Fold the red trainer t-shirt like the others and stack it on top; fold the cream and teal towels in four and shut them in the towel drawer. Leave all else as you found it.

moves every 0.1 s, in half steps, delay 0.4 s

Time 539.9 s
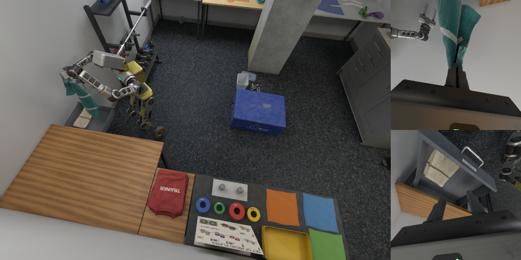C561 R210847558509587452578523558050e231811651 L261733493421553531452478415003e345764473

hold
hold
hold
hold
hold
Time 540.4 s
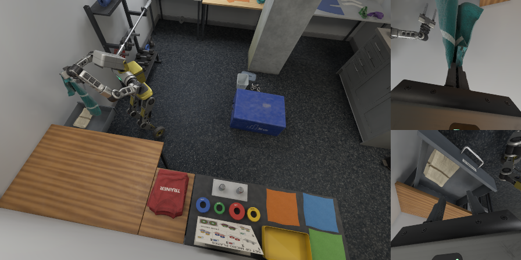C561 R210847558509587452578523558050e231811651 L261733493421553531452478415003e345764473

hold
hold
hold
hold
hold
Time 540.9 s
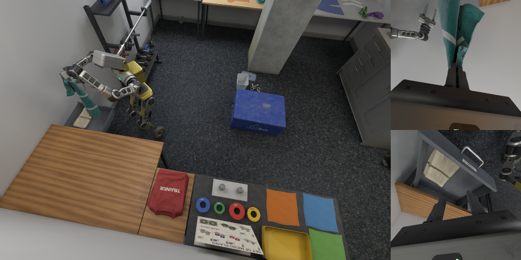C561 R210847558509587452578523558050e231811651 L261733493421553531452478415003e345764473

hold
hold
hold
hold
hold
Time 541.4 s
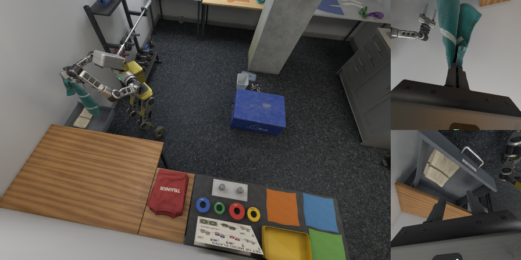C561 R210847558509587452578523558050e231811651 L261733493421553531452478415003e345764473

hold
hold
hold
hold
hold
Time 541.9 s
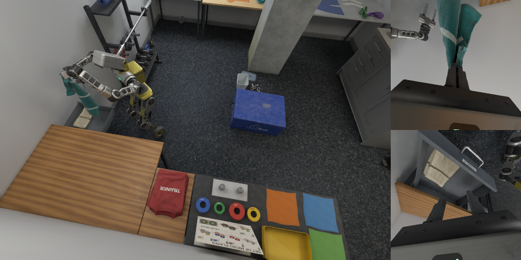C561 R210847558509587452578523558050e231811651 L261733493421553531452478415003e345764473

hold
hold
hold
B500500502
B500500510
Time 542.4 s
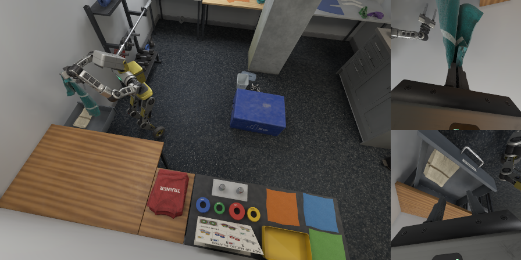C561 R210847558509587452578523558050e231811651 L261733493421553531452478415003e345764473

B500500523
R501500498 B500500536
B500500547
R501500498 B500500557
L503500499 B500500565
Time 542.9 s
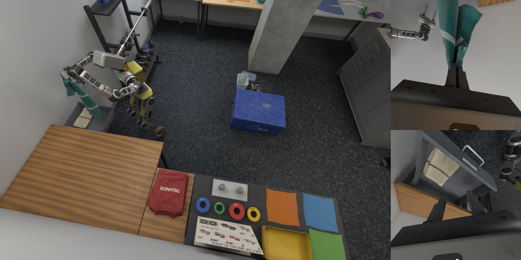C561 R211847554511587453576523560050e228811647 L264733491420553528455478413003e348764473

R501498498 B500500570
L503500499500498500500 B500500574
B500500576
R500500500 L500498500 B500500575
B500500572
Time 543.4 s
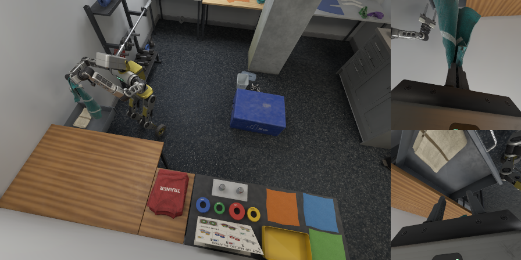C561 R220847526521587456561523576050e216811620 L286733476416553510475478406003e372764477

B500500567
B500500560
B500500550
B500500540
B500500528
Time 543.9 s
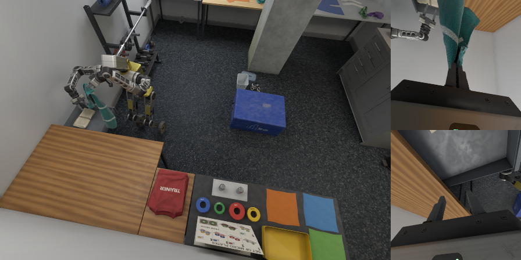C561 R240847494532588464538523589050e210811585 L317732465416553486502478402003e399764489

R497500501 L497500501 B500500516
R496500502 L496500499 B503500506
B512500504
B525500508
B539501514
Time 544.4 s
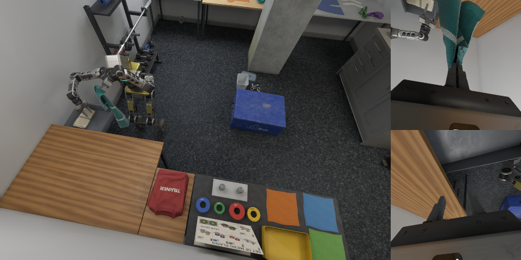C561 R253847481536588468526523594050e211811567 L333732463419553475516478404003e411764498

B551501518
B558501521
R501502498 B561501522
B560501522
B555501520
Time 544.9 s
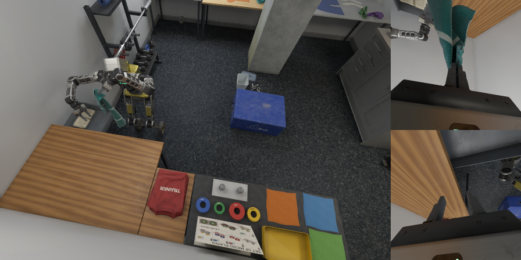C561 R254846463538587469522524595050e210811547 L335732447420553472519478404003e412763485

B548501518
B537501514
R499498502 B524500509
B510500504
hold
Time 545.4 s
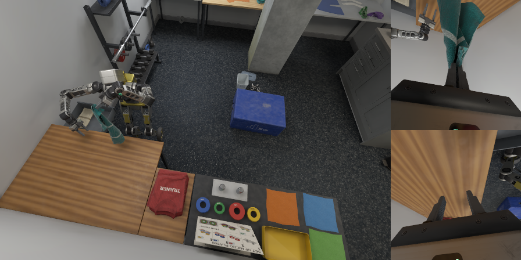C561 R260847425540588473515523596050e209811506 L342733416422553466527479406003e415763460

hold
hold
hold
hold
hold
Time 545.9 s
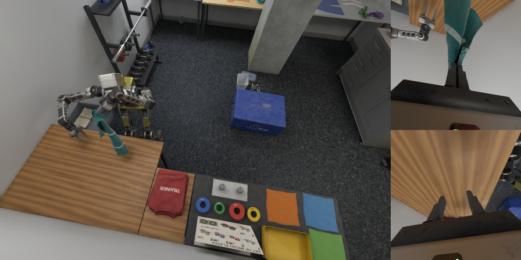C561 R261847418540587473513523596050e209811497 L343732410423553464528478407003e416763455

hold
hold
hold
hold
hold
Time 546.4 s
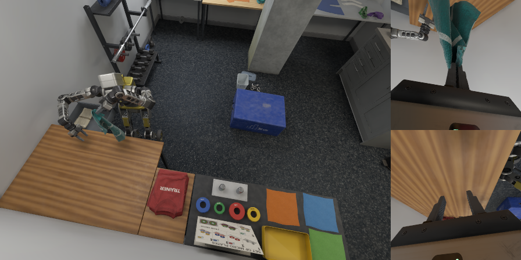C561 R261847418540587473513523596050e209811497 L343733410423553464528478407003e416763455

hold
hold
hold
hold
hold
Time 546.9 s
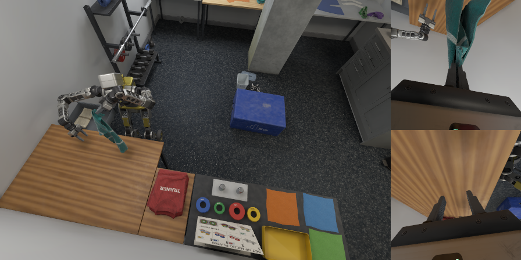C561 R261847418540587473513523596050e209811497 L344733410423553464528478407003e416763455

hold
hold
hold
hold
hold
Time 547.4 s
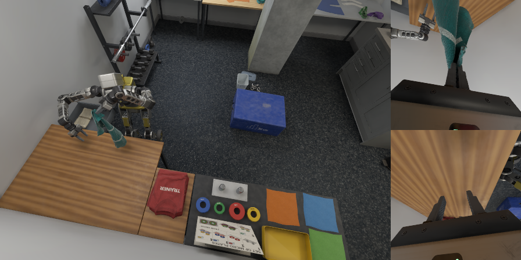C561 R261847418540587473513523596050e209811497 L344733410423553464528478407003e416763455

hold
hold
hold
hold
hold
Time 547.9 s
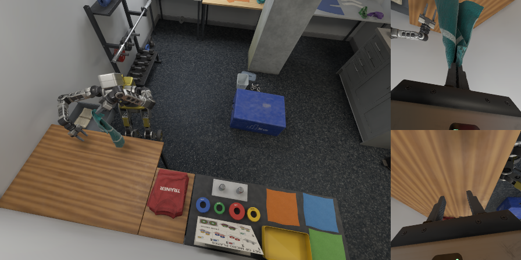C561 R261847418540587473513523596050e209811497 L343733410423553464528478407003e416763455

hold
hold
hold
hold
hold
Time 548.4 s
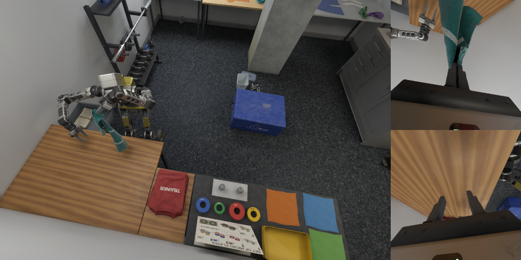C561 R261847418540587473513523596050e209811497 L343733410423553464528478407003e416763455

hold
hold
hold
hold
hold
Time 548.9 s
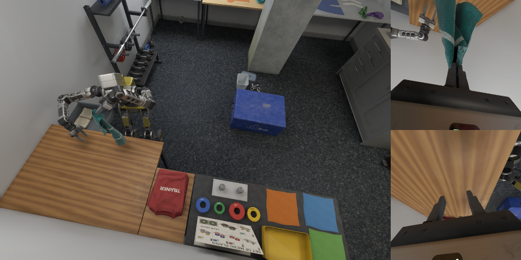C561 R261847418540587473513523596050e209811497 L343733410423553464528478407003e416763455

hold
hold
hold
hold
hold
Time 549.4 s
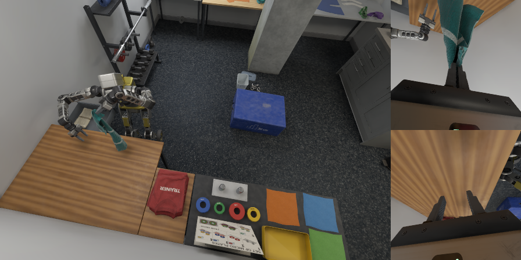C561 R261847418540587473513523596050e209811497 L343733410423553464528478407003e416763455

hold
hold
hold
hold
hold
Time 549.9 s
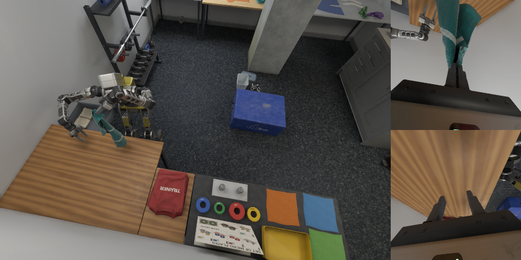C561 R261847418540587473513523596050e209811497 L344733410423553464528478407003e416763455

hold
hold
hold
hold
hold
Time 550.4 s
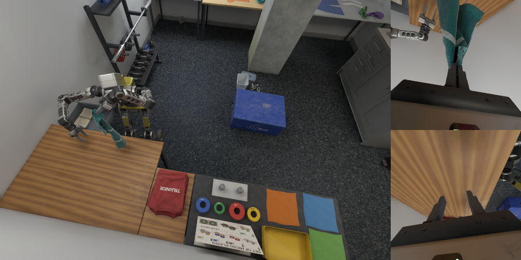C561 R261847418540587473513523596050e209811497 L343733410423553464528478407003e416763455

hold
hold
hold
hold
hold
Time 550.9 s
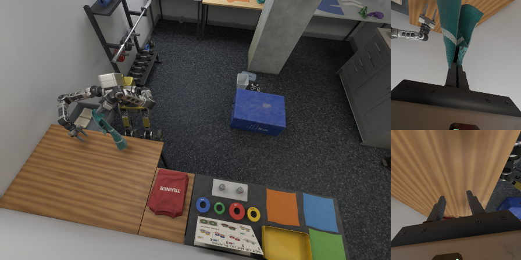C561 R261847418540587473513523596050e209811497 L344733410423553464528478407003e416763455

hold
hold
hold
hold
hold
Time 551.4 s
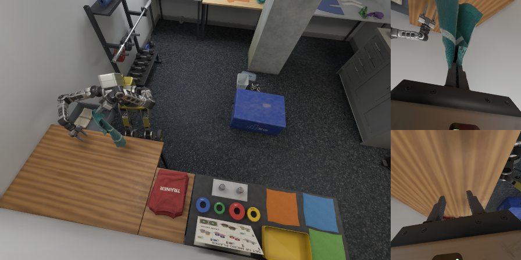C561 R261847418540587473513523596050e209811497 L343733410423553464528478407003e416763455

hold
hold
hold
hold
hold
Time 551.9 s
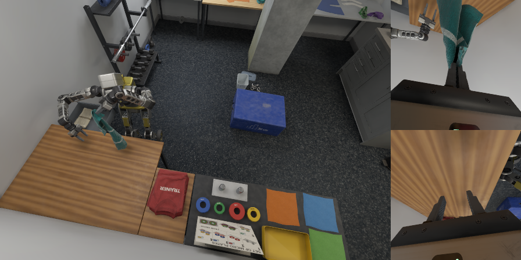C561 R261847418540587473513523596050e209811497 L343733410423553464528478407003e416763455

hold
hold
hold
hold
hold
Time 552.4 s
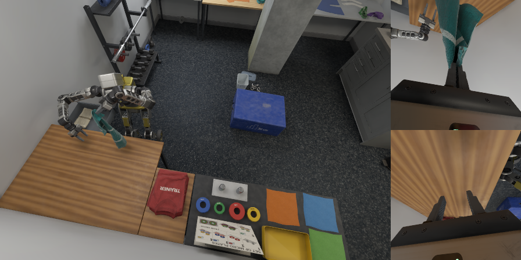C561 R261847418540587473513523596050e209811497 L344733410423553464528478407003e416763455

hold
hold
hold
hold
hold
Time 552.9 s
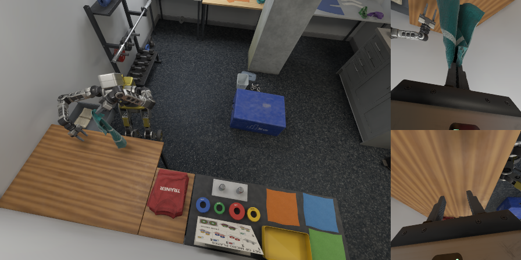C561 R261847418540587473513523596050e209811497 L343733410423553464528478407003e416763455

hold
R513498502502500487500
R525496505501498474500
R530496506501496469500
R530496506501496469500
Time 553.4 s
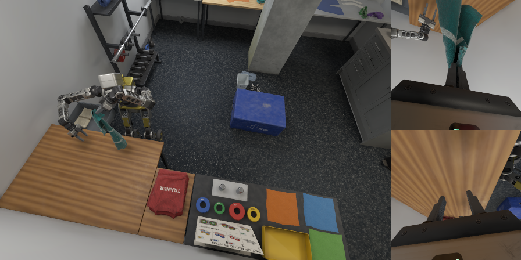C561 R261847418540587473513523596050e209811497 L343733410423553464528478407003e416763455

R530496506501498469500
R528496505501498469503
R528494505502498468500
R528494505502498468500
R528494505501496469500
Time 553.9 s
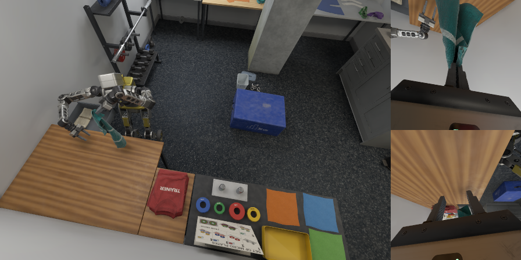C561 R268846419561576475516519597050e209811499 L344733410423553464528478407003e416763455

R530494506501496469500
R528494505501498469500
R525492505501498469500
R525492505501498469500
R527492506502498468500
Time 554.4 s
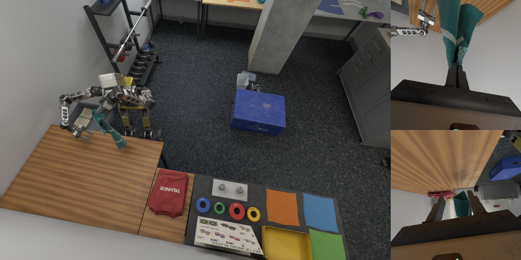C561 R276844420581555478518512598053e209814501 L343733410423553464528478407003e416763455

R527492506502498468500
R525492505503498471503
R525492505503496471500
R524492504500496471500
R513496502501498481500
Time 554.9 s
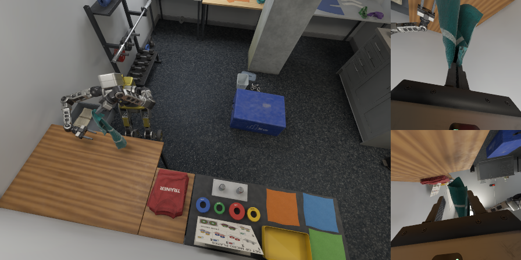C561 R283842422594530481519505598053e210818501 L344733410423553464528478407003e416763455

hold
hold
hold
hold
hold
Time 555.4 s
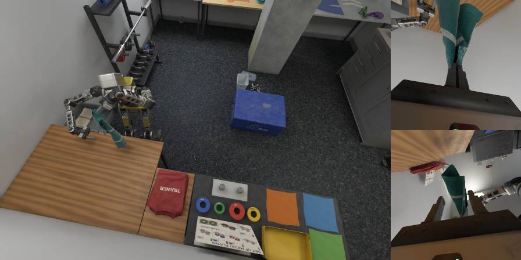C561 R289840423598508483517500599056e212826500 L343733410423553464528478407003e416763455

hold
R502500501
hold
R501500503
hold
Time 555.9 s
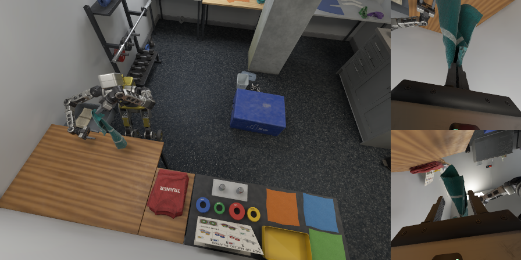C561 R289840423598509483517500599056e212826500 L343733410423553464528478407003e416763455

hold
hold
hold
hold
hold
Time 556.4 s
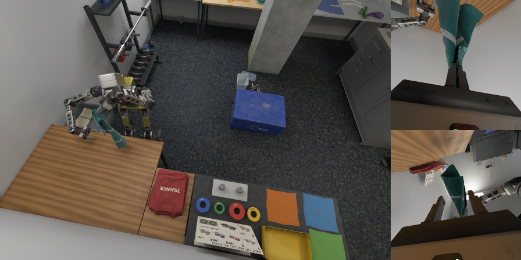C561 R289840423598509483517500599056e212825500 L343733410423553464528478407003e416763455

hold
hold
hold
hold
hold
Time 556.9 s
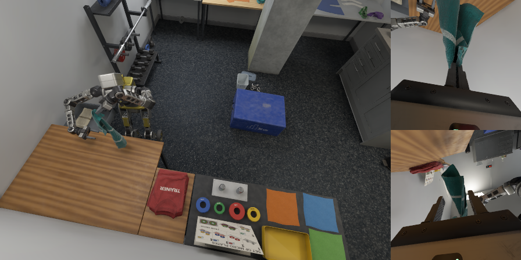C561 R289840423598509483517500599056e212825500 L343733410423553464528478407003e416763455

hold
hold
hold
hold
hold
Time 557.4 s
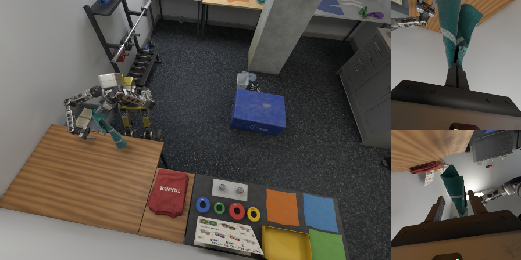C561 R289840423598509483517500599056e212825500 L343733410423553464528478407003e416763455

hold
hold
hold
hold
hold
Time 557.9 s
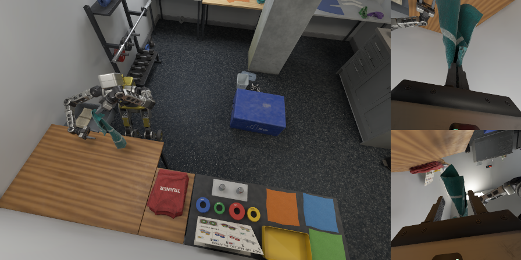C561 R289840423598509483517500599056e212825500 L343733410423553464528478407003e416763455

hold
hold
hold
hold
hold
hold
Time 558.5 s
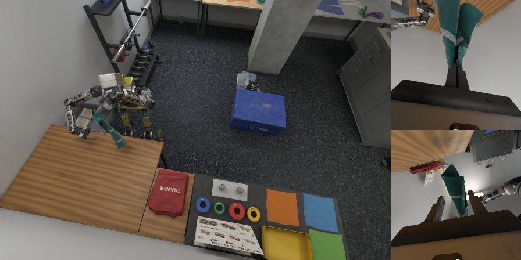C561 R289840423598509483517500599056e212825500 L343733410423553464528478407003e416763455

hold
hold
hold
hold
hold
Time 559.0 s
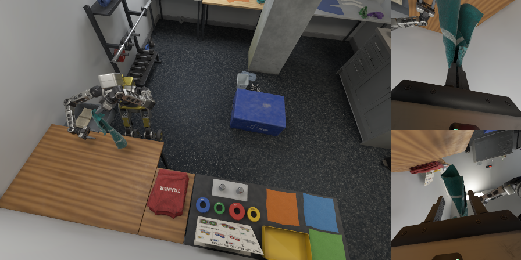C561 R289840423598509483517500599056e212825500 L343733410423553464528478407003e416763455

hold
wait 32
R528502502498500499500
R554502502499500497500
R565502503499500497500e511518483
R565502503499500497500e512518482
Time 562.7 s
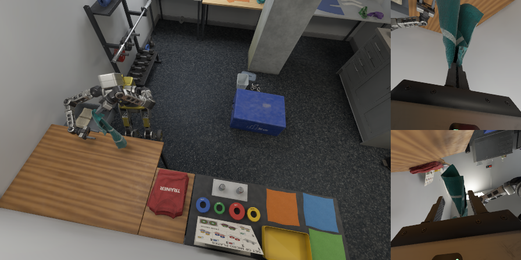C561 R289840423598509483517500599056e212825500 L343733410423553464528478407003e416763455

R565504503499500497500e515520478
R564502502499502497500
R563502504499502497500
R563502504499500497497
R564502498499500497500
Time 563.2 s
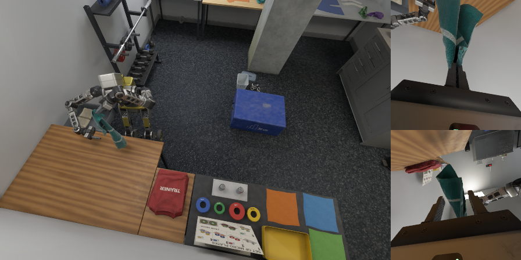C561 R302841424598507483517500599056e214829496 L344733410423553464528478407003e416763455

R563500492
R563500492
R563500492500500500497
R564500490
R559500491
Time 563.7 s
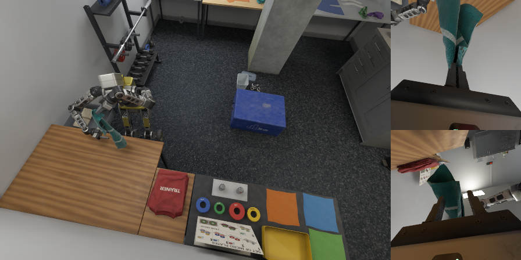C561 R321842424598504483517500598053e221837487 L343733410423553464528478407003e416763455

R535500495
R511500498
hold
hold
hold
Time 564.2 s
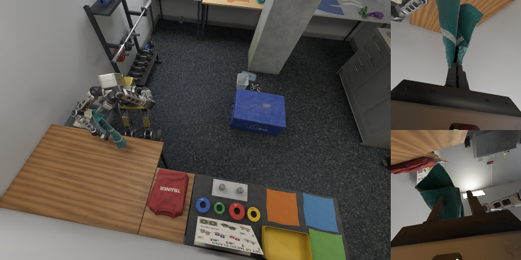C561 R338841421598503483517500598050e229840478 L344733410423553464528478407003e416763455

hold
hold
R498500499
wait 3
R499498502500500500490
R499496502500500500475
R499496502
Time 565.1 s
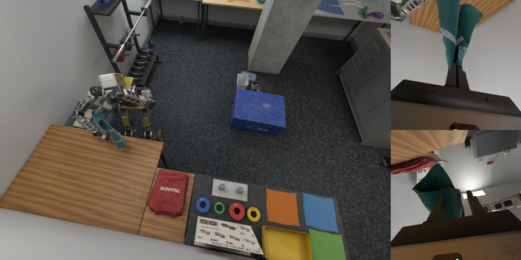C561 R338842421598503483517500598050e229840478 L344733410423553464528478407003e416764455

R498496503
hold
hold
R501500498500500500485
hold
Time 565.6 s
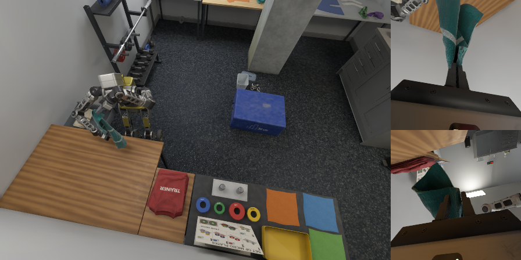C561 R337841422598503483517500598025e229839478 L344733410423553464528478407003e416764455

R500500500
R499500502500500500495
R500500500500500500495
R500500500
hold
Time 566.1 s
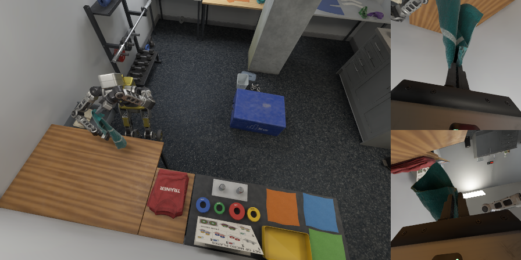C561 R337841421598503482518500598010e229839478 L344733410423553464528478407003e416763455

hold
hold
hold
hold
hold
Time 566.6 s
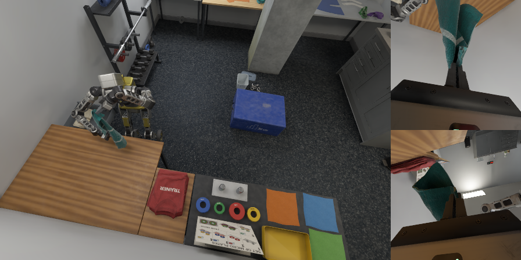C561 R337841422598503483517500598004e229839478 L344733410423553464528478407003e416763455

hold
hold
hold
hold
hold
hold
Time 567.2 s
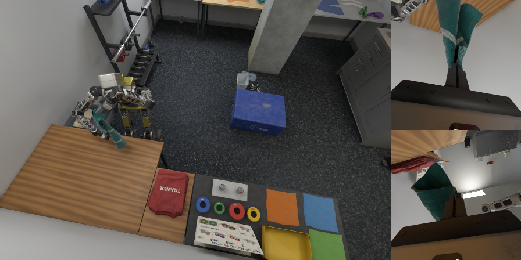C561 R337841422598503483517500598004e229839478 L343733410423553464528478407003e416763455

hold
hold
hold
hold
hold
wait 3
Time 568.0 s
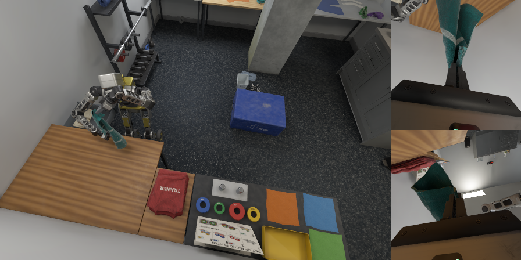C561 R337841422598503483517500598004e229839478 L343733410423553464528478407003e416763455

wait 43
R479484498502502508500 L519510496501502503500
R461470498502504518500 L540518491502504504500
R452464496503506521500 L551522489501504506500
R452464499503506521500e460420509 L548522489501504506500
R452464499503504521500e466424511 L547524488502504504500
R453462498503504521500 L547526488502506504500
R455460496503506521500 L544528489503506507500
